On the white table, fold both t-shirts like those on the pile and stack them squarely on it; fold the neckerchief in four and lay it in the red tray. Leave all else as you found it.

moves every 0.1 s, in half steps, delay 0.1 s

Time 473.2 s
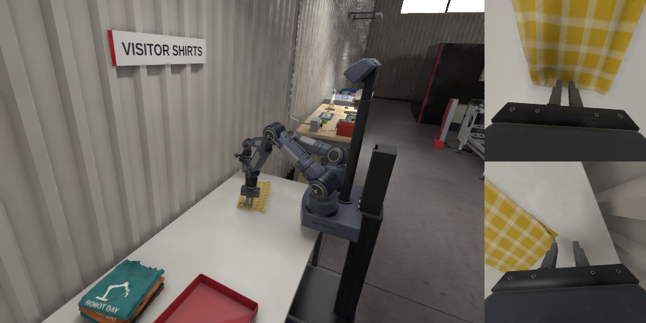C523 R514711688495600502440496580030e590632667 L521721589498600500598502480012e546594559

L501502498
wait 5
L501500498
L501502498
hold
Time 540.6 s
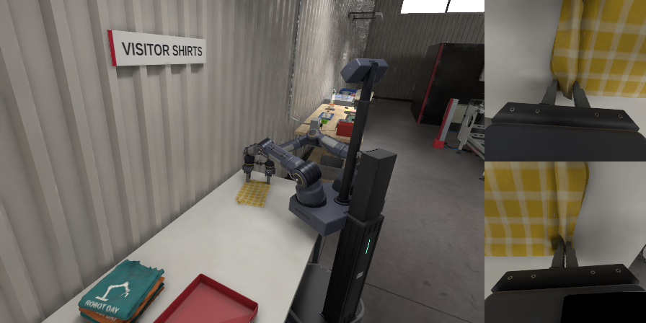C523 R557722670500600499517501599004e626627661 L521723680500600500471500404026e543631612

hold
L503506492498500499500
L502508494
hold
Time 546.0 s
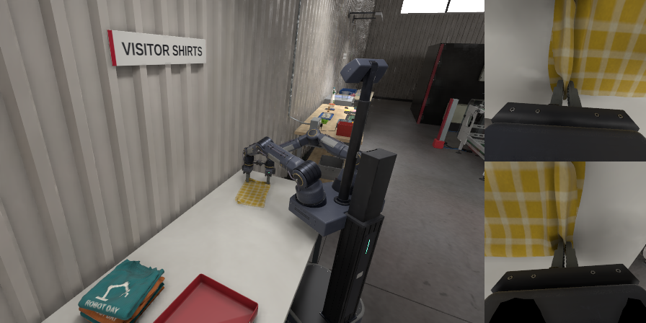C523 R556722669500600499517501599004e626626661 L520723678500600499471499404008e541629611

L503498499500500500495
hold
hold
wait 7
R503494499 L501498496
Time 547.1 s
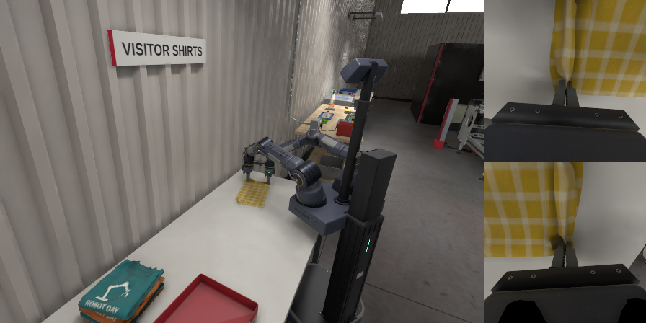C523 R556722669500600499517501599004e626626661 L520723678500600499471499404003e541629611

R503488499 L502496494502498501500
R503482499503502499500 L501486491
R504478498 L501478491503498499500
R504474498500500500500 L500472493501496498500
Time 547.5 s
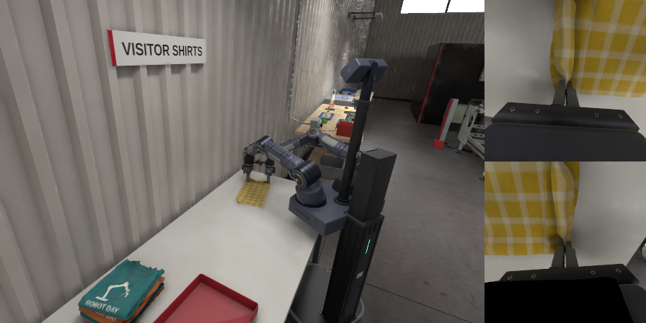C523 R557719669500600500518499598004e626624661 L520721677500600500472500404003e540625610

R501474498 L500474493500496500500
R502476497497500501500 L500474493497496501500
R502474497 L499474490
R502474497497500501500 L499472490497498501500
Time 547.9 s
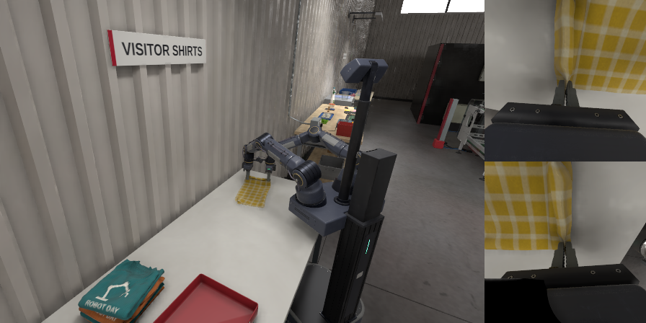C523 R557713669500600499518501598004e628621661 L519715676500600499475499403003e540621609

R502474494 L502472489497496501500
R500474493 L502474489497496501500
R499474494497500501500 L499476490497496501500
R499480494 L501482491
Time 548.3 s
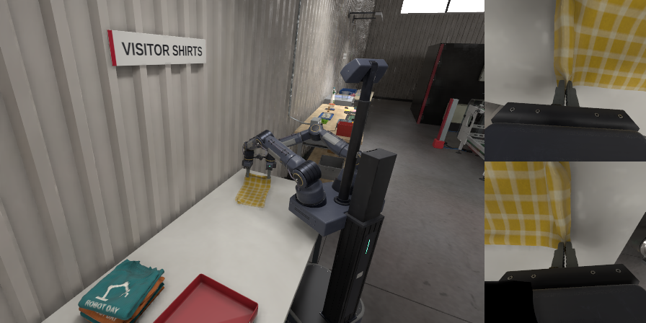C523 R557708668500600497518503598004e628618661 L519710674500600497477497403003e540617608

R501488496 L502486494
R501492496
L502496497
hold
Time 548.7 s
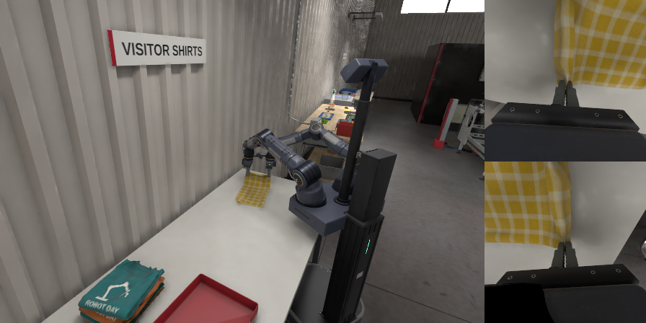C523 R556706668500600497518503598004e628617661 L519709673500600497477497403003e540615607

L501498498
hold
hold
hold
L500498500
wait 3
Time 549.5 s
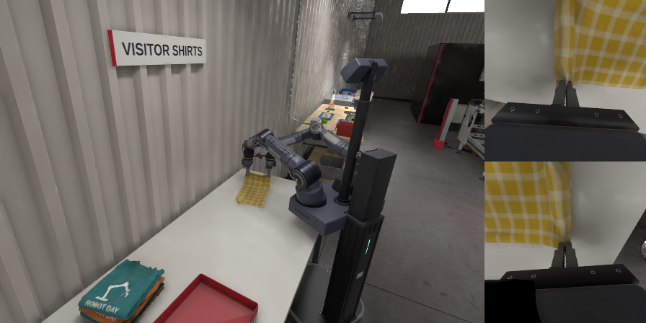C523 R556706668500600497518503598004e628617661 L519709673500600497478497403003e540616607

R502492497 L503492495
R502486494 L503486492500498500500
R501478491 L503478492
R503472488 L502472489
R503464485 L503464488499498502500
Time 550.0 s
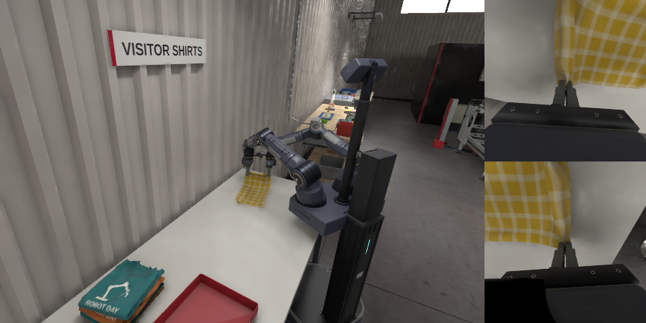C523 R556703667500600497518503598004e629614660 L519706672500600497478497402003e540612605

R501458484 L503458485
R502452482e508482498 L501452484500498500500
R502450482e511480498 L501448484500498500500
R504448483 L503448485500496500500
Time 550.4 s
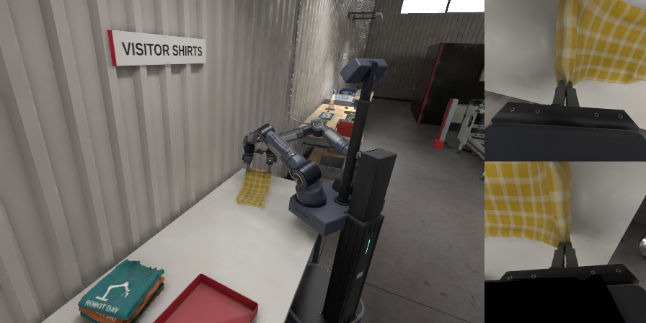C523 R556694663500600497518503598004e631609659 L519697669499600497480497402003e540604602

R501448484 L504450486
R503450485 L503450488500498500500
R503450488 L505450489
R506448492 L506448492500498500500
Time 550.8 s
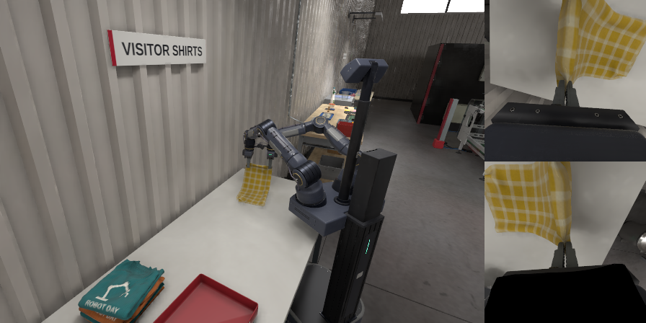C523 R556684660500600497518503598004e633603657 L519686667499600497482497402003e541597598

R504446493 L507448493
R504446493 L506448494500498500500
R506448494 L504448493
R505448496 L505448496
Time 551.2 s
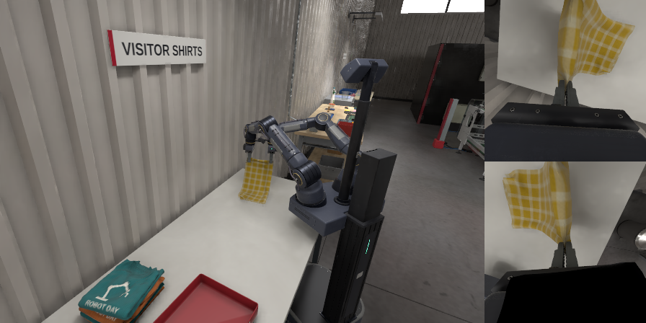C523 R557673659500600497518503598004e634597655 L520675666499600497483497402003e542592595

R505448496502500501500 L505448496
R505448496e507484493 L505450496502500501500
R508446496e506488494 L505448496
R505446496501500498500 L506448494
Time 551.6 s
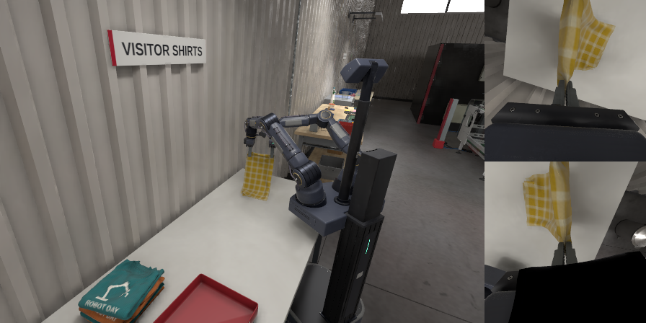C523 R558662659499600498518502598004e637593653 L521665665499600498483498402003e544588592

R505448496 L505446496501500498500
R502448497503500499500 L504448498
R504446498 L504448498503500499500
R505450496 L505452496
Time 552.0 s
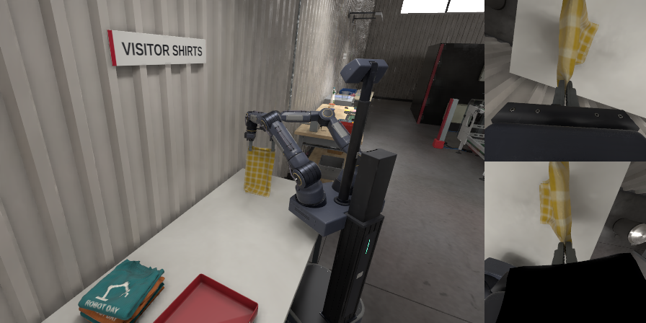C523 R558650658500600499518501598004e637589650 L521654665500600499483499401003e545585590

R504454498 L505454496
R503460499 L504460498
R504468498 L501468498
R502476497503500499500 L501476498
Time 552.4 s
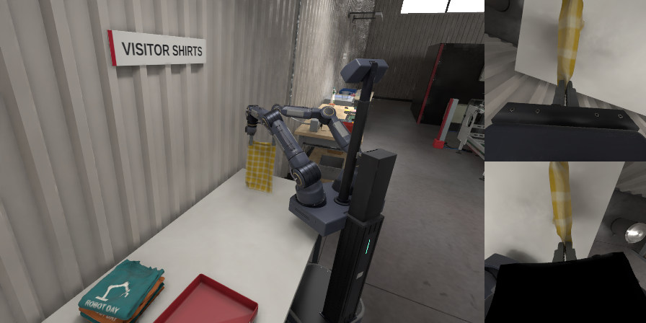C523 R559641658500600499518501598004e637587648 L522645664500600500483500401003e546583589

R501482498 L504482498
R503490499 L504490498
R503496499 L501496498502500501500
hold
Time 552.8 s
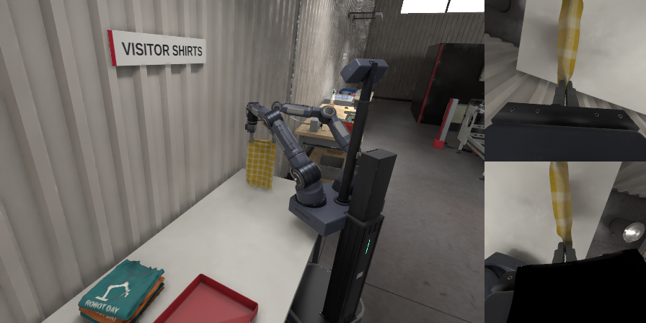C523 R559638658500600500518500598004e636586647 L522642664500600500483500401003e547583589

hold
hold
hold
hold
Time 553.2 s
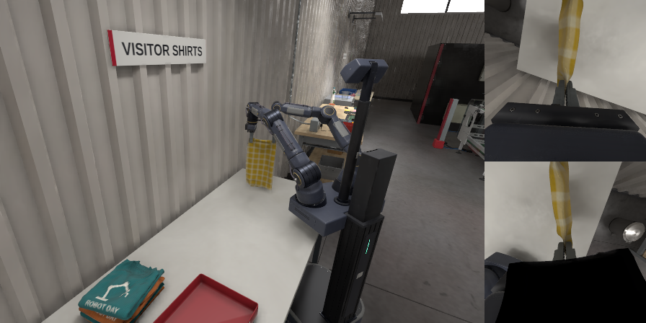C523 R559638658500600500518500598004e636586647 L522642664499600500483500402003e547583589

hold
hold
hold
hold
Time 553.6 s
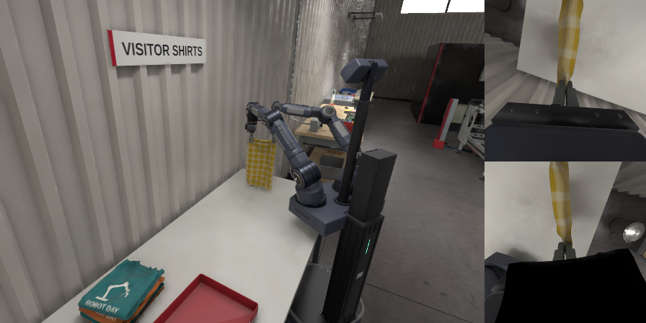C523 R559638658500600500518500598004e636586647 L522642664499600500483500402003e547583589

hold
hold
hold
hold
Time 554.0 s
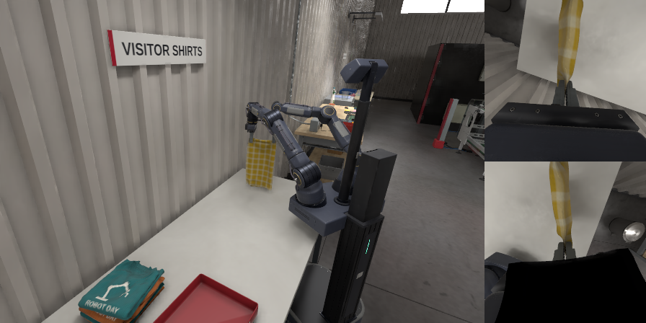C523 R559638658500600500518500598004e636586647 L522642664499600500483500402003e547583589

hold
hold
hold
hold
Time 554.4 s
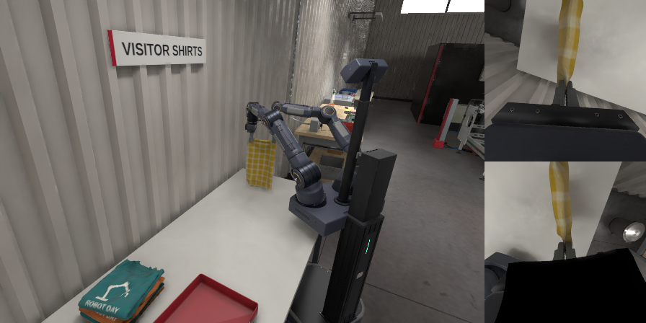C523 R559638658500600500518500598004e636586647 L522642664499600500483500402003e547583589

hold
hold
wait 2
R503496502 L503496502
R504494505 L504494505
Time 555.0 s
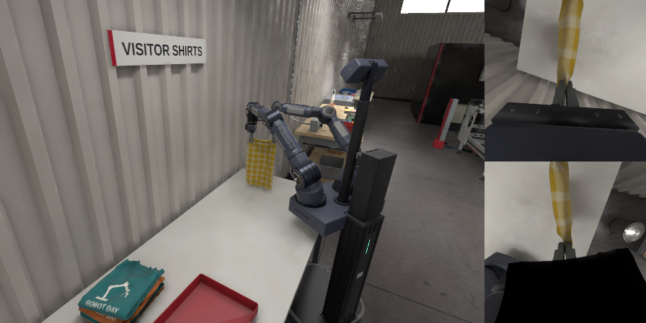C523 R559638658500600500518500598004e636586647 L522642664499600500483500401003e547583589

R505490511 L505492511
R506488513499498502500 L504488515
R506486516 L503486517
R506486516 L505488518
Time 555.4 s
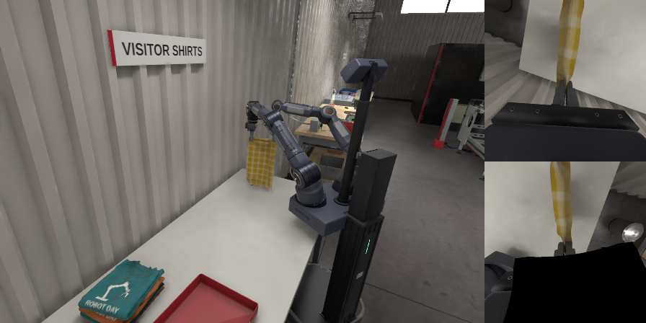C523 R559636661499600500517500599004e636586648 L522640668499600500483500401003e548585593

R504486515 L506488516
R504488515 L504488515501500498500
R504490512 L502490511
R504492508 L503494507
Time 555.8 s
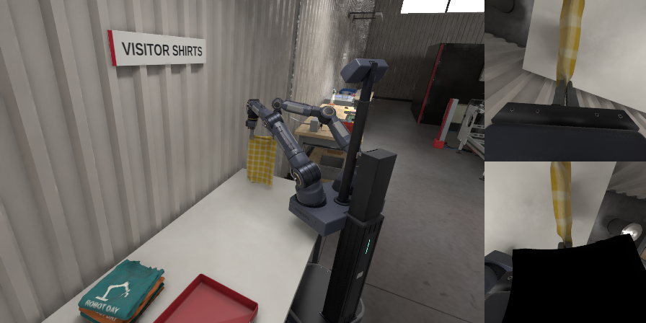C523 R560633665499600500517500599004e636587648 L522638671500600501483501402003e549589597

L503496502
R503498499
hold
hold
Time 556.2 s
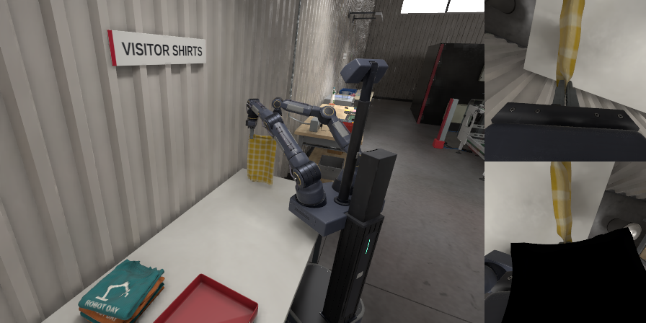C523 R560633665499600500517500599004e636587648 L523637672500600501483501402003e549590598

hold
hold
hold
hold
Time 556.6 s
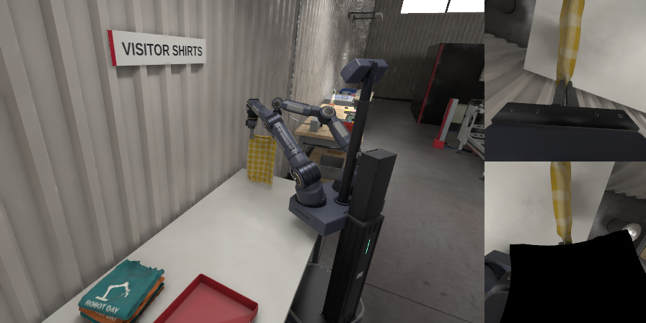C523 R560633665500600500517500599004e636587648 L523637672500600501483501402003e549590598

hold
hold
hold
hold
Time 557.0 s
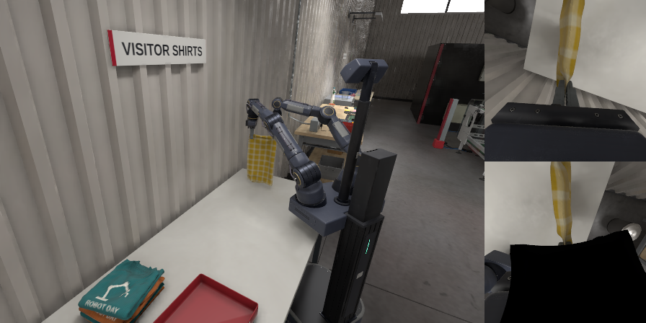C523 R560633665500600500517500599004e636587648 L523637672500600501483501402003e549590598

hold
hold
hold
hold
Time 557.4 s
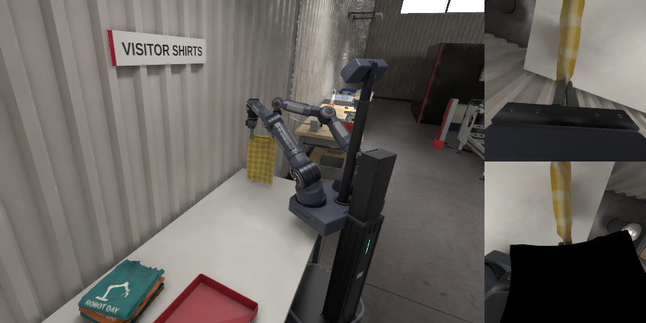C523 R560633665499600500517500599004e636587648 L523637672500600501483501402003e549590598

hold
hold
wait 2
R501502496 L503502495
R501506491 L501506491
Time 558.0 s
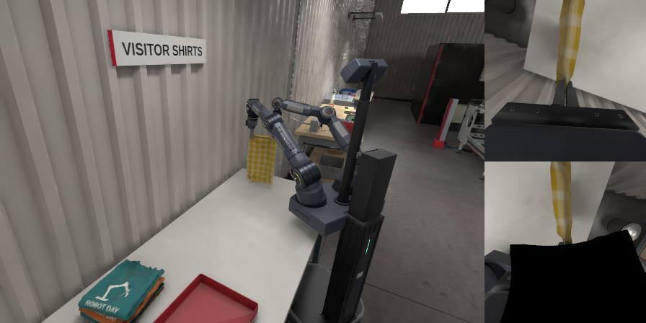C523 R560633665499600500517500599004e636587648 L523637672500600501483501402003e549589598

R502512487503500499500 L499510487503500499500
R500516486506502499500 L499514483
R498518482506502499500 L500518478504500501500
R498520477506500499500e498504503 L499522476504500501500
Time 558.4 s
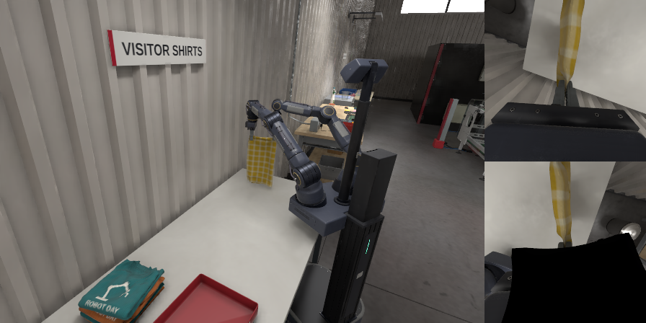C523 R559636663500600502518498598004e636586647 L522640669501600502483502402003e547585593

R497524472506500499500 L497524472506500499500
R497528469506500499500 L497526469506500499500
R496526466 L496524466
R497522465503500499500 L497522465503500499500
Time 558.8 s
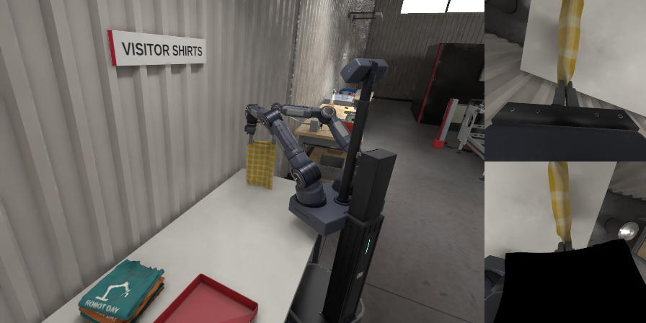C523 R558642657501600506517494598004e636586647 L521646663501600506483506402003e544581584

R497524465503500499500 L497522465504500498500
R496524463504500501500 L496522463506500499500
R496522463504500501500 L496522463
R497522465503500499500 L497522465503500499500
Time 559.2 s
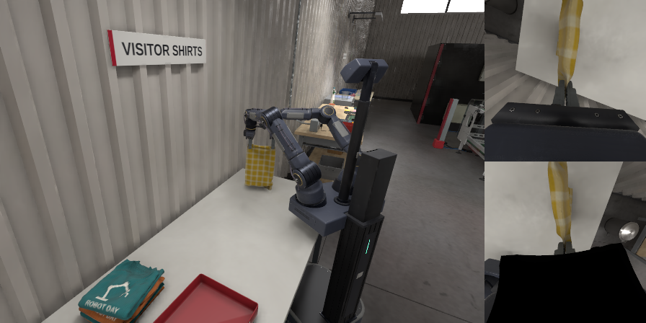C523 R557647650501600509518491598004e634586645 L520651656502600509483509402003e542577577

R497524465 L497524465
R496526466 L497524465
R496524466 L496524466
R498526467 L496524466
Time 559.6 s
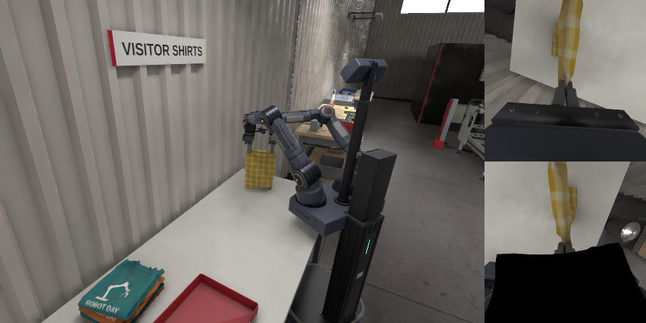C523 R555653642502600510517490598004e632586644 L519657649502600510483510402003e541575571

R498526467 L498526467
R498526467 L498526467
R498526467 L498524467
R498528467 L496526466
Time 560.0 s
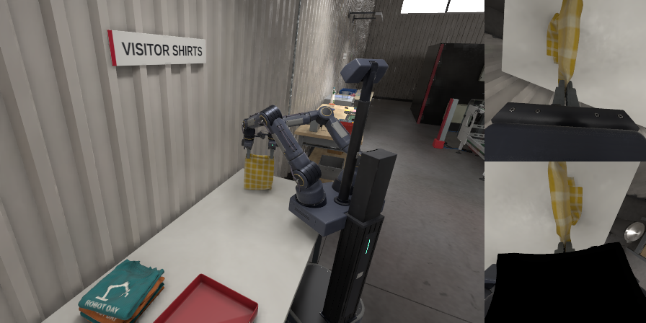C523 R554659635502600510517490598004e629587642 L517663642502600510483510402003e540574567

R498528467 L496528466
R497526469e483512496 L497526469
R497526469e482514498 L498526467
R498526467 L498526467
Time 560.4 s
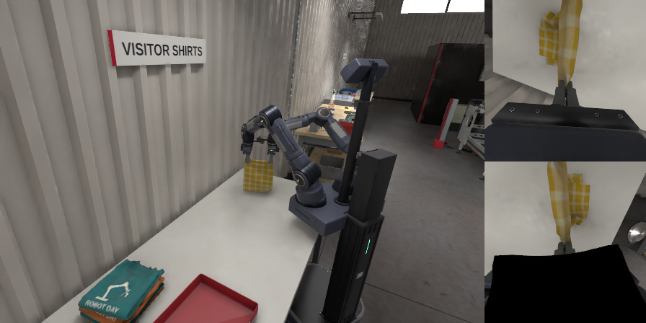C523 R553665629502599510517490598004e626589641 L516669635502600509483510402003e539574564

R498526467 L498526467
R498528467 L498526467
R497528469499500502500 L497526469499500502500
R498526467497500501500 L497526469497500501500
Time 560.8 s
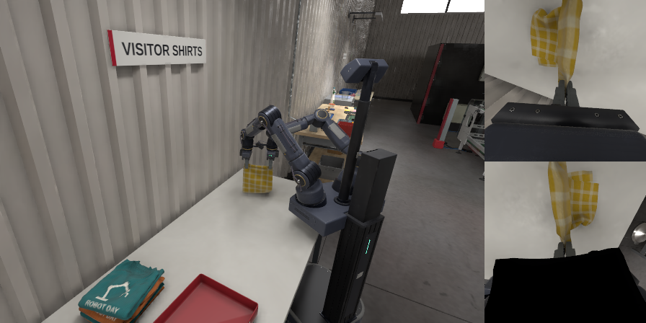C523 R552671622502600510517490598004e622591639 L515675628502600509483510402003e538574561

R498526467497500501500 L497526469497500501500
R498528470497500501500 L498526467497500501500
R497528469497500501500 L498526467
R498528467497500501500 L497526469497500501500
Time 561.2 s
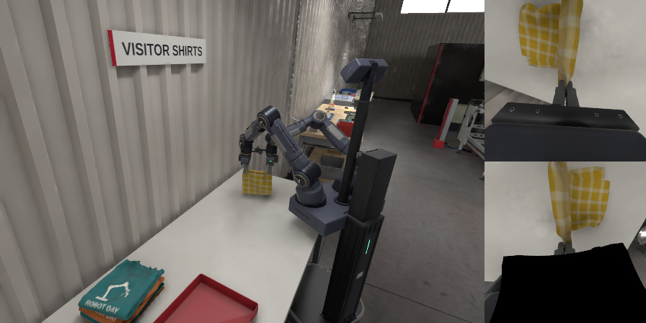C523 R551677615502600508518492598004e619593637 L514681622502600507482508402003e537574560

R498526467497500501500 L498528467
R498528470496500502500 L498528470496500502500
R498528470 L497528469
R497528469e482522495 L497526469
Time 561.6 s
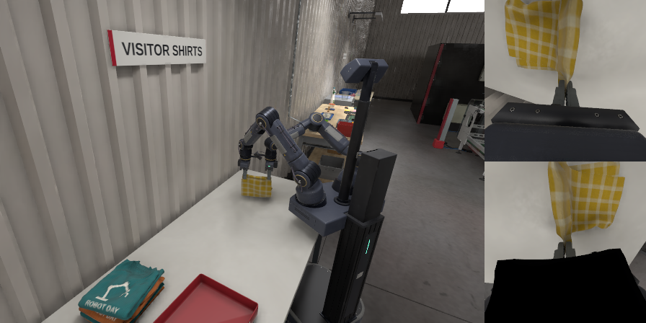C523 R550684609501600506518494598004e615596635 L513687615501600505482505402003e536575560

R497524472497500501500e482520495 L498524470497500501500
R498522474e486516493 L499522473
R500518478 L500518478
R501516481 L501516481
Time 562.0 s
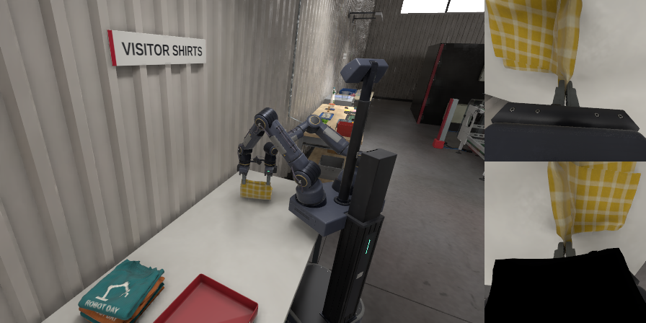C523 R549690603501600504518496598004e612599633 L512693609501600504482504402003e534576559

R500512486499500502500 L499510487
R501508491497500501500 L499508490
hold
R502500497 L504500498499500502500
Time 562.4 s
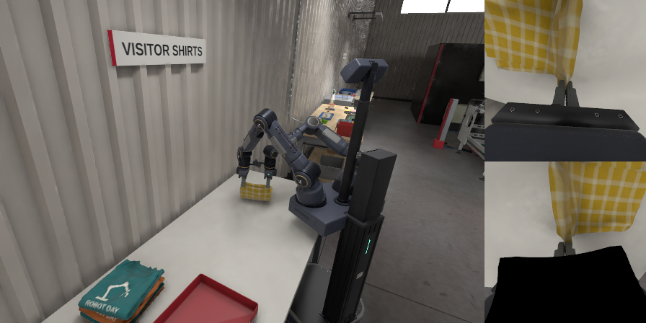C523 R548692601501600503518497598004e611600633 L511695607501600504482504402003e533577559

hold
R503498499
hold
hold
L502496501
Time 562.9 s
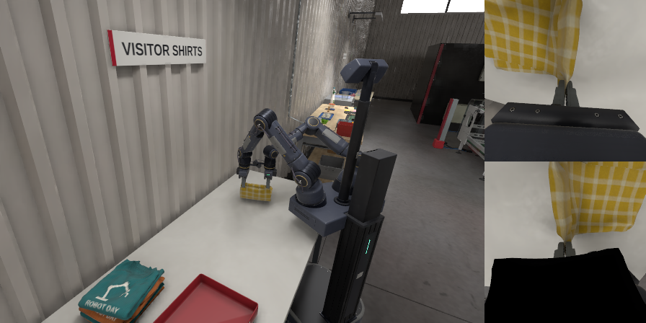C523 R548692600501600503518497598004e611600633 L511696607500600503482503402003e534577559

R504498501
hold
hold
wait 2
R503490499 L503490499
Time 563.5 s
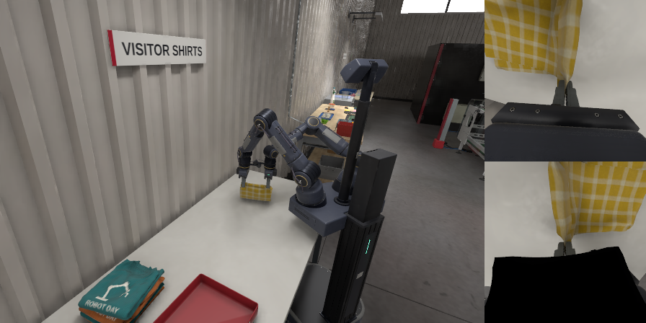C523 R548692601501600503518497598004e611600633 L511695607500600503482503402003e534577559

R503480499 L503480499
R503466499 L504466498498500499500
R501458498 L504456498
R501448498499500502500 L503448499
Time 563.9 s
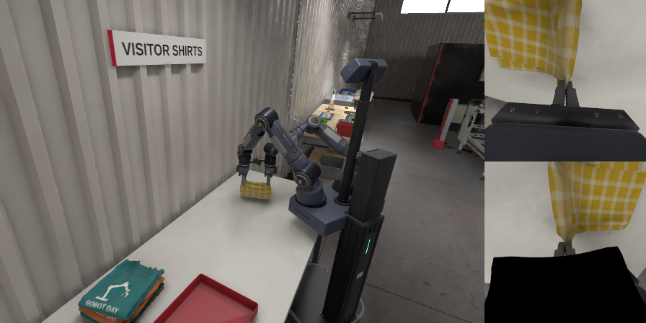C523 R548685601501600503518497598004e612597632 L511689607501600503482503402003e536574556

R502442497497500501500 L503444499497498501500
R503436499 L502438501
R504440498e513484502 L503438499
R502438497497500501500 L503438499497500501500
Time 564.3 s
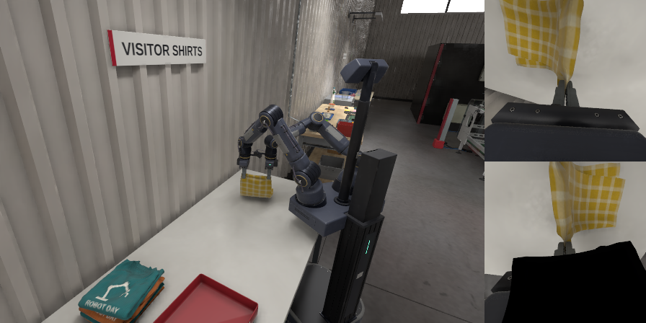C523 R548673600500600502518498598004e616592632 L511677607500600501483501401003e541570551

R502440497 L503440499
R501438498 L503440499
R502438497 L502438497
R502440494 L502440494
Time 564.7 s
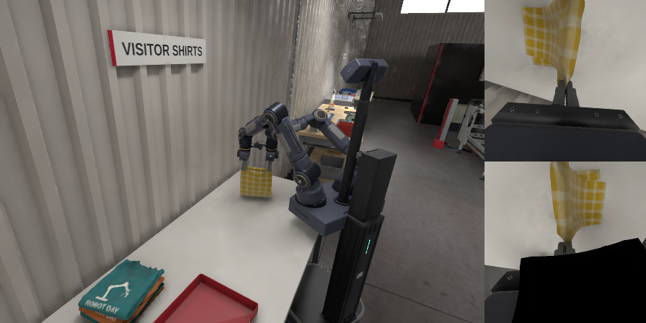C523 R548660600500600501518499598003e619588631 L511664607500600500483500401003e545566547

R502440494 L502440494
R503440492 L500440493
R502438489499500502500 L501438491
R502440487 L502440487
